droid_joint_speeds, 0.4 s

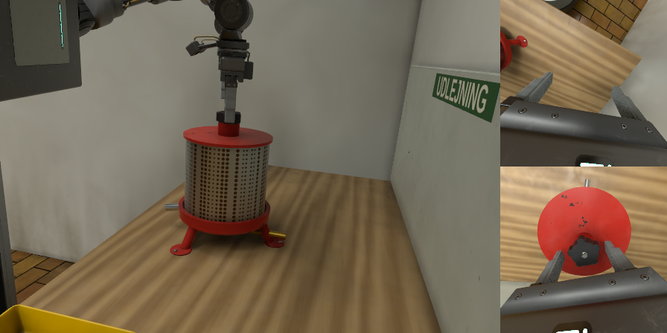R joints 112 -2 -110 82 -72 25 168, 538 -7 293, 0 0 -100, -11 99 0, 76. L joints 125 49 -128 106 -74 19 143, 495 395 296, 0 0 -100, 0 100 0, 110. Torso joints 746. Base. Camera 600 -858 426, -1 96 -28, 100 3 7

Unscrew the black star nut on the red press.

[-0.02, -0.01, 0.00, -0.02, 0.00, -0.02, 0.00, 0.31, 0.00, 0.00, 0.00, -0.01, 0.00, 0.00, 0.00, 0.00, 0.000, 0.000, 0.000, 0.000]
